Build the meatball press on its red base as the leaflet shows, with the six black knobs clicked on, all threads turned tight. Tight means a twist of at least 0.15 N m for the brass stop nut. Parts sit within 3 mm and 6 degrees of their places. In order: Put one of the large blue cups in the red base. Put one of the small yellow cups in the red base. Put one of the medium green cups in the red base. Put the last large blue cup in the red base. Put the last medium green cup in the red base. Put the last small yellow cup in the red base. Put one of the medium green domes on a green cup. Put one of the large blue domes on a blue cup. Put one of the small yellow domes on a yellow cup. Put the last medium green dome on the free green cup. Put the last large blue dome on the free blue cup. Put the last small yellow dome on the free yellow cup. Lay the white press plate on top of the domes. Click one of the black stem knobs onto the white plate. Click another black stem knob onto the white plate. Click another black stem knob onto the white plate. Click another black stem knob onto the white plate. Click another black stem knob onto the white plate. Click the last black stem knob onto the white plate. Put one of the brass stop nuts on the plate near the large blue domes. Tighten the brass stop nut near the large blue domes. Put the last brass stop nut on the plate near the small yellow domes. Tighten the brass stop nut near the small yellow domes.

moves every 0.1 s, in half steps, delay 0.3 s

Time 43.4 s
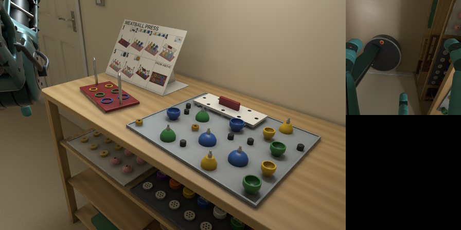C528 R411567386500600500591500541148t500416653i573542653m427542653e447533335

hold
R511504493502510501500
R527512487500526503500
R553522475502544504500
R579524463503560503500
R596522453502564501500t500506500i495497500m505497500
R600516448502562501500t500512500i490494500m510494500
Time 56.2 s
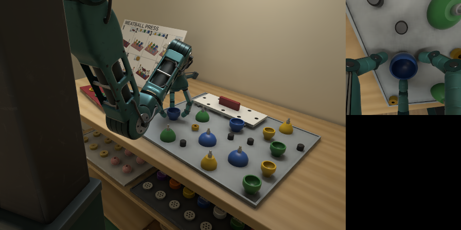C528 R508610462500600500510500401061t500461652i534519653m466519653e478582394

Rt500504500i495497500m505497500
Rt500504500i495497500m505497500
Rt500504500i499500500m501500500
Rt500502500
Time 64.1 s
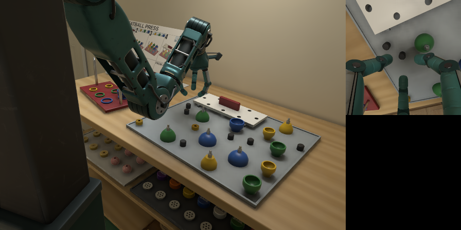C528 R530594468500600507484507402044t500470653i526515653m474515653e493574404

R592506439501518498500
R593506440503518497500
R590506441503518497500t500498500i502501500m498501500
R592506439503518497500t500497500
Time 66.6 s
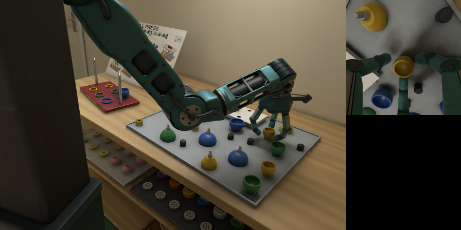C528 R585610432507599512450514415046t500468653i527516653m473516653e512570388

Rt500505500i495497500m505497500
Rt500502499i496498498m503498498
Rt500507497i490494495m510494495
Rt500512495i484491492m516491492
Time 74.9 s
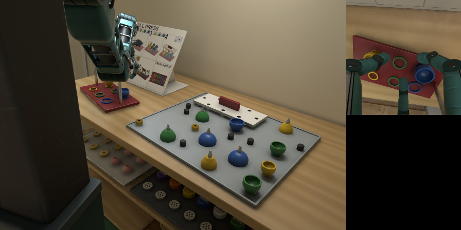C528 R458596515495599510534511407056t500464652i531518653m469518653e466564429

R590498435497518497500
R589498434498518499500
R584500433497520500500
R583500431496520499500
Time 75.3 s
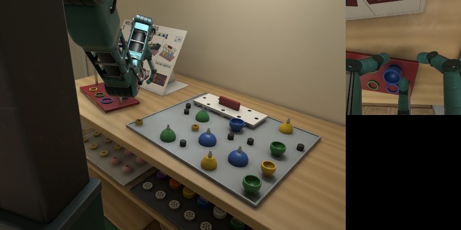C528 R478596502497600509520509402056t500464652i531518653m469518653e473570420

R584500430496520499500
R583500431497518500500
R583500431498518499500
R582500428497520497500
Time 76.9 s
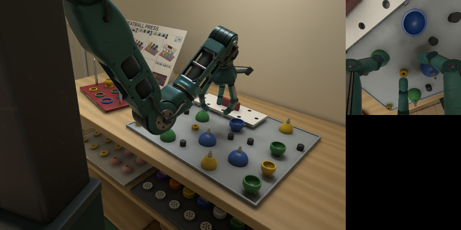C528 R548596442501600504465504407056t500464652i531518653m469518653e498577392

R582504428497520500500
R581504430497518500500
R581504430498518499500
R574508435498518499500
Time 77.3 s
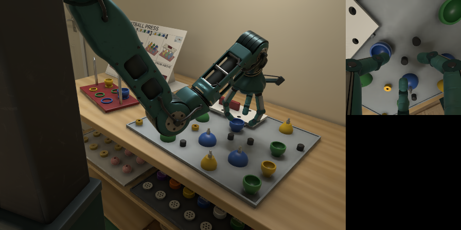C528 R566597427500600502451502413056t500464652i531518653m469518653e506573388

R556516450497514500500
R536520470497508500500
R517514486498504499500
hold
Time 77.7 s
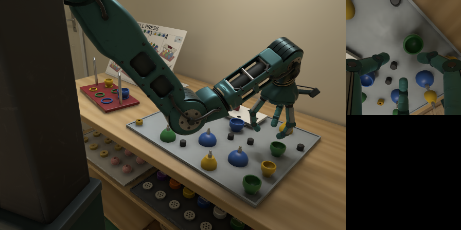C528 R582599413500600501440501420056t500464652i531518653m469518653e514569383

hold
hold
hold
hold
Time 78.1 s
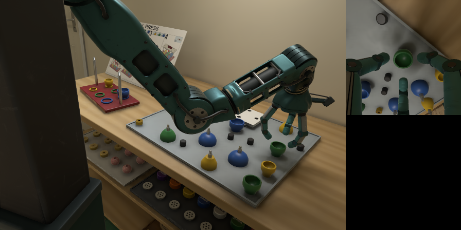C528 R585601410500600500438500421056t500464652i531518653m469518653e515568382

R499518502
R496536502
R496544502
R499536502
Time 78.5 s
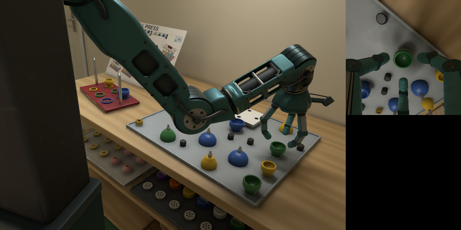C528 R585602410500600500438500421056t500464652i531518653m469518653e515569382

R499522502
hold
hold
Rt500503500i497498500m503498500
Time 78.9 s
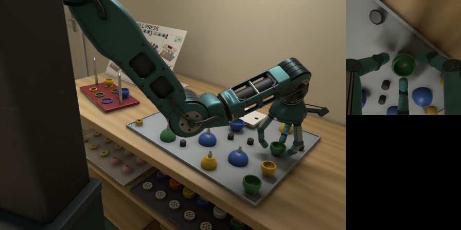C528 R585610410500600500438500421056t500464652i531518653m469518653e512571382

Rt500505500i495497500m505497500
hold
Rt500505500i495497500m505497500
Rt500505500i495497500m505497500
Rt500505500i495497500m505497500
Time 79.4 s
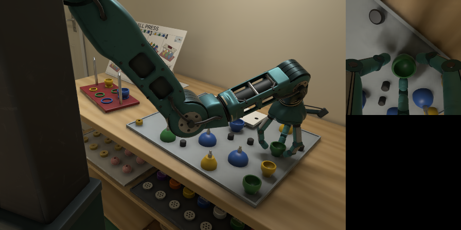C528 R585610410500600500438500421048t500467652i528516653m472516653e512571382

Rt500502500i499500500m501500500
Rt500504498i493496497m507496497
Rt500509496i487492494m513492494
Rt500513495i482490492m518490492
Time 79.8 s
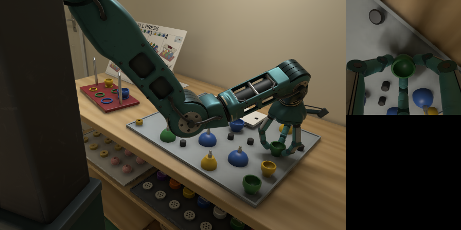C528 R585610410500600500438500421040t500472653i525514653m475514653e512571382

Ri483490492
hold
hold
R498476499
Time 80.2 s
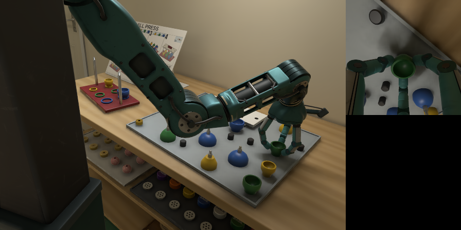C528 R585610410500600500438500421037t500473652i523514652m477513652e512571382

R496454502
R487446512500494500500
R469454526500488500500
R444464547500480500500
R423478563500472500500
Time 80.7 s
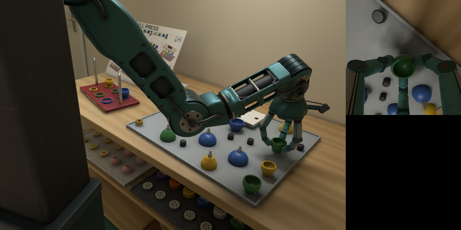C528 R584604410500600500438500421037t500473652i523513652m477513652e513570383

R413488570499468502500
R412492572499468502500
R412492572500468500500
R410492571502468501500
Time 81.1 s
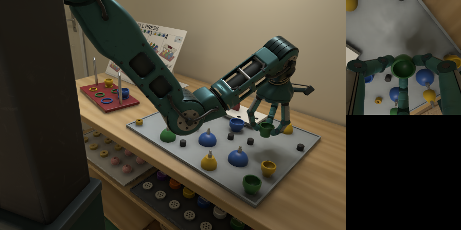C528 R572597421501600500452501412037t500473652i523513652m477513652e508573387

R412492572500468503500
R412492572500468503500
R412492572502468501500
R412492572502468501500
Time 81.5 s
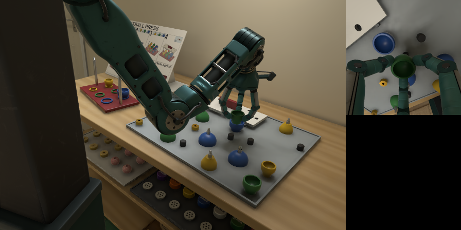C528 R553596436501600500474500403037t500473652i523513652m477513652e500575393

R412492572499468502500
R413494573500468500500
R413494573502468501500
R412496572502468501500
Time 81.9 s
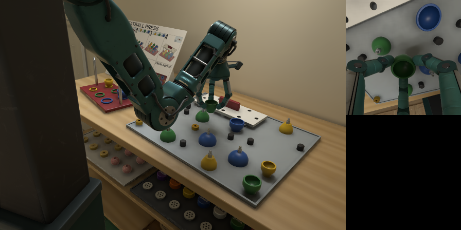C528 R534594451500600500498500400037t500473652i523513652m477513652e494576400

R412496572500468503500
R412496572502468501500
R412496572502468501500
R412494572502468501500
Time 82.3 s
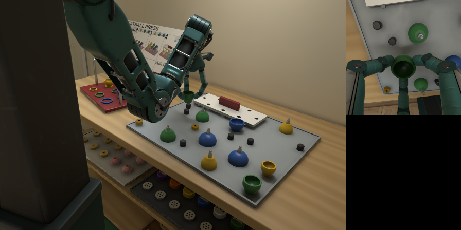C528 R515593467500600500521500402037t500473652i523513652m477513652e488574408

R412494572500468500500
R412492572500470500500
R413492573502470501500
R413492573502470501500
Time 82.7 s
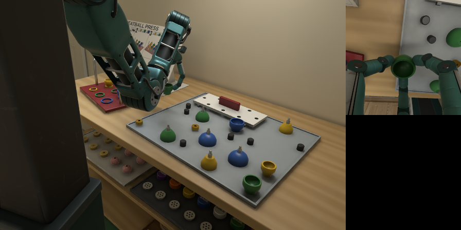C528 R497592482500600500543500410037t500473652i523513652m477513652e482570417

R413494570502468501500
R410498568502468501500
R407506562502468501500
R404516557502466501500
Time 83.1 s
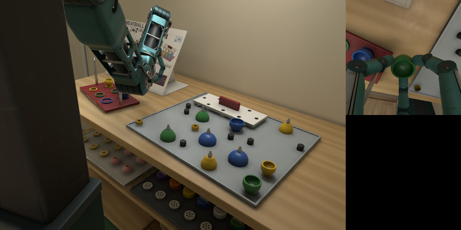C528 R478591497500600499562499422037t500473652i523513652m477513652e475563429

R404528547502466501500
R411538537503468500500
R434542522503476500500
R461540511502484501500
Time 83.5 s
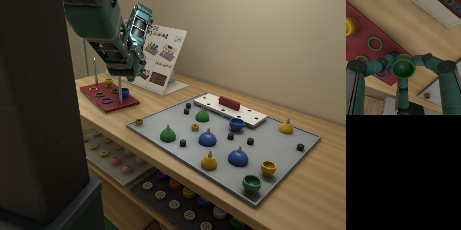C528 R458593510500600499580499439037t500473652i523513652m477513652e467554438

R485524505
R496508502
hold
hold
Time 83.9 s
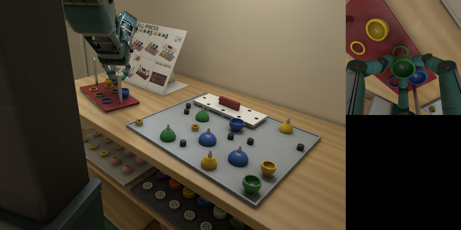C528 R446601514500600499588499453037t500473652i523513652m477513652e462550441

R502506501502500501500
R502514501
R500518500
R500518500502500501500
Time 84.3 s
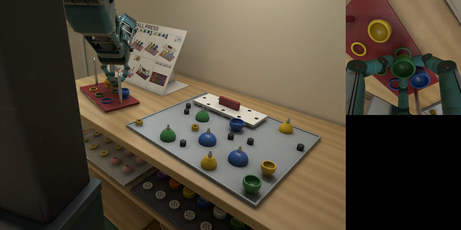C528 R446602515500600500588500453037t500473652i523513652m477513652e462550441

R500514500
R500512500
R500510500
R500510500
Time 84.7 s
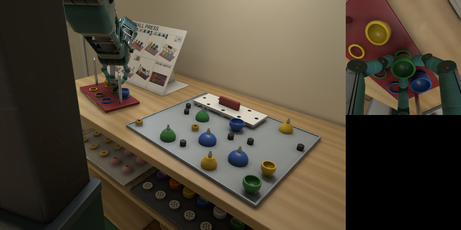C528 R446605515499600501588501453037t500473652i523513652m477513652e463551440

R500510500
R500510500
hold
hold
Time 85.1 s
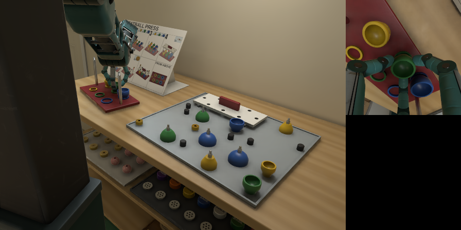C528 R446607515499600501588501453037t500473652i523513652m477513652e463551440

hold
Rt500506498i492495497m508495497
Rt500501500i499500500m501500500
Rt500499500i501500500m499500500
Rt500498500i501501500m499501500
Rt500498500i501501500m499501500
Rt500498500i502501500m498501500
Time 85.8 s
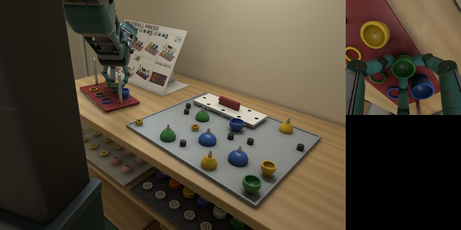C528 R446608515499600501588501453041t500471652i525514653m475514653e463551440

Rt500495500i505503500m495503500
Rt500496500
Rt500497500
hold
R500488500
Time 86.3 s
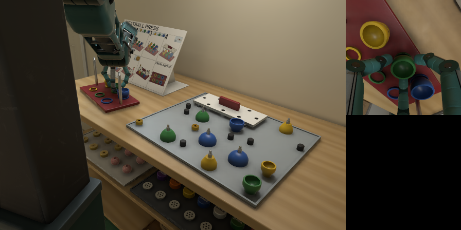C528 R446608515499600501588501453049t500467652i528516653m472516653e463551440

R500466500
R510448498500502500500
R526444494498504499500
R553456485497510500500t500495500i504502500m496502500
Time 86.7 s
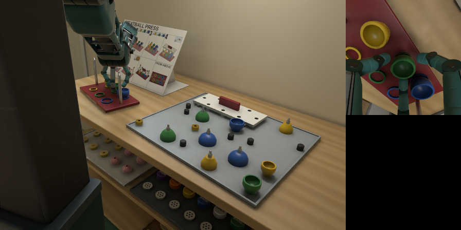C528 R446607515499600501588501453053t500465652i530517653m470518653e463551440

R579470476497514500500
R597482464497518500500t500497500
R602488455497520500500
R600494448499522502500
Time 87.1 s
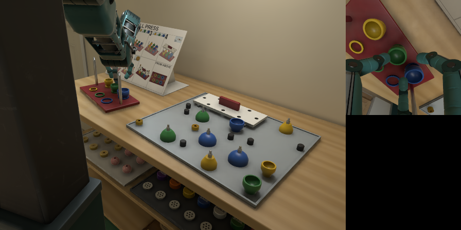C528 R453597513499600500586501448058t500462652i532518653m468519653e468553438

R596496443500522500500
R595498439498520499500
R595500439498520499500
R593502440498522499500
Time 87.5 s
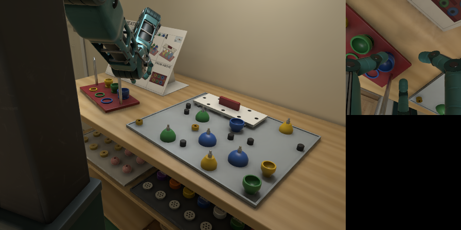C528 R474594503498600500577502436062t500461652i534520653m466520653e477561430

R593504438498522499500
R593504438498522499500
R593504438498522499500
R593502438498522499500
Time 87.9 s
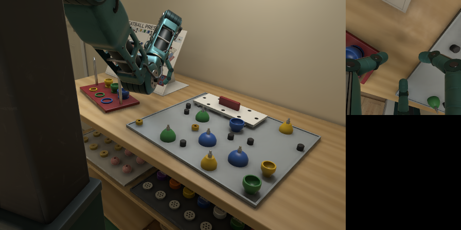C528 R494594490499600500566501425062t500461652i534520653m466520653e485567421

R593502438498520499500
R593502438498520499500
R593504438501522498500
R592506436500522500500
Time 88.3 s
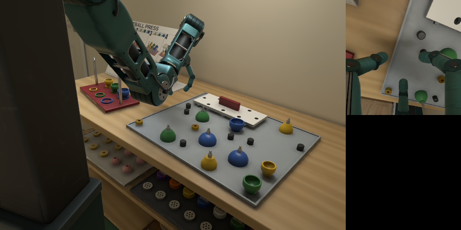C528 R514595477499600500553501415062t500461652i534520653m466520653e493570413

R592506436498522499500
R593504438498522499500
R593506438498522499500
R592508439498522499500
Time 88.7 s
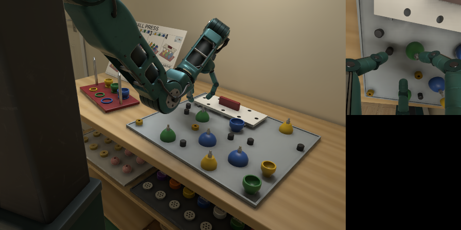C528 R533596463499600501540501408062t500461652i534520653m466520653e501570406

R589510439500520497500
R574516450500516497500
R550522466498512499500
R524520484
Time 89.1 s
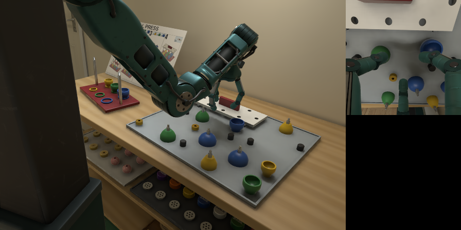C528 R553597450499600500524500403062t500461652i534520653m466520653e509568399

R508510494
hold
hold
hold
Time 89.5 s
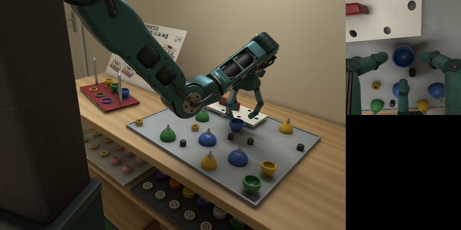C528 R562601444500600500517500402062t500461652i534520653m466520653e512567397

R499520502
R497538503
R496544502
R497536503
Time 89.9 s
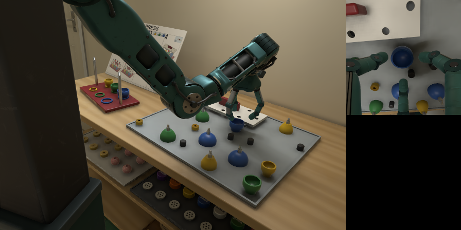C528 R562601444500600500518500402062t500461652i534520653m466520653e511567397

R499522502
hold
hold
Rt500503500i497498500m503498500
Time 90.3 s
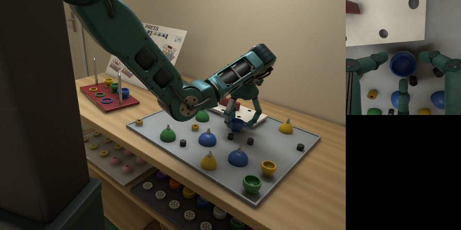C528 R562610444500600500518500402062t500461652i534520653m466520653e509569396

Rt500505500i495497500m505497500
Rt500505500
Rt500505500i495497500m505497500
Rt500505500i495497500m505497500
Rt500505500i495497500m505497500
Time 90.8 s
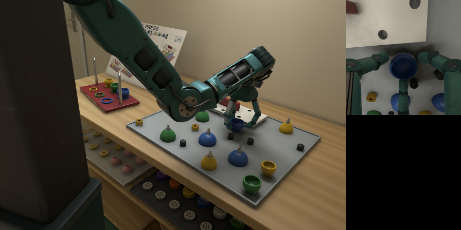C528 R562610444500600500518500402054t500465652i531518653m469518653e509569396

Rt500502500i499500500m501500500
Rt500504498i493496497m507496497
Rt500509496i487492494m513492494
Rt500513495i482490492m518490492
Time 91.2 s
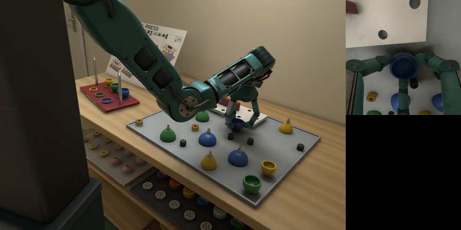C528 R562610444500600500518500402045t500469653i527516653m473516653e509569396

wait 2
R498478499
R496454502
R484442510
R465444523500498500500
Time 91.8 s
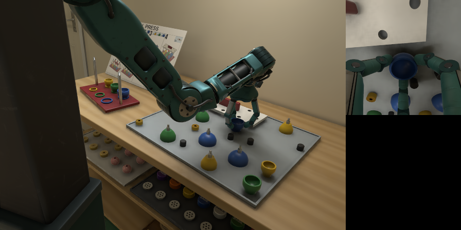C528 R562610444500600500518500402043t500470652i526515652m474515652e509569396

R442450537500494500500
R420458550499492502500
R409466557499492502500
R408470558499492502500
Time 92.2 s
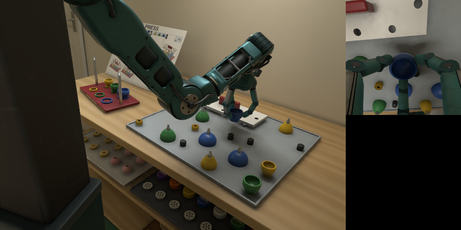C528 R557598448501600500519500402043t500470652i526515652m474515652e508568399

R408474558499492502500
R406474557500492503500
R406476557502492501500
R406478557500492500500
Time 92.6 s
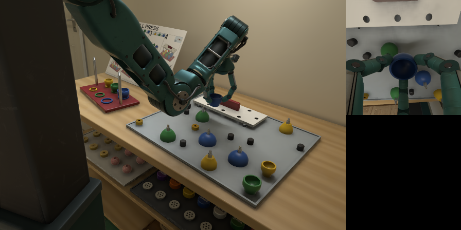C528 R538591459500600499525499403043t500470652i526515652m474515652e501569407

R406480557499490502500
R408480558499490502500
R406480557500492503500
R404480557500492503500
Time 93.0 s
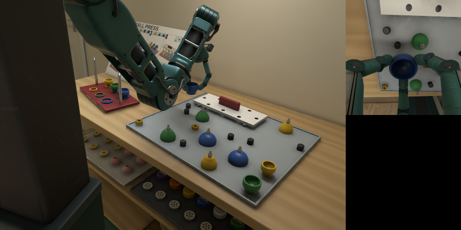C528 R518586471500600499530499405043t500470652i526515652m474515652e493569414

R404482557500492500500
R405482555500492500500
R403484554499490502500
R403488551499490502500
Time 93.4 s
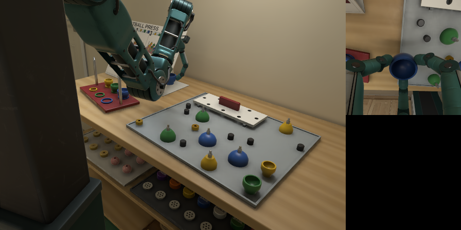C528 R498582483499600498537499407043t500470652i526515652m474515652e484566423

R400492549502490501500
R400498543502488501500
R396510532500486500500
R397524519500486500500
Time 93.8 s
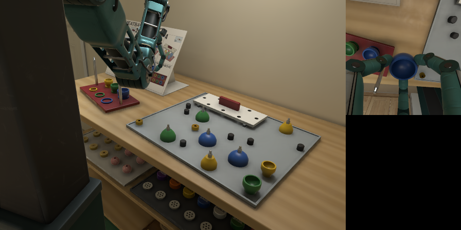C528 R478579495499600497543498410043t500470652i526515652m474515652e474562430

R405540497503486500500
R419556475504484501500
R436568455504484501500
R449572449503486500500
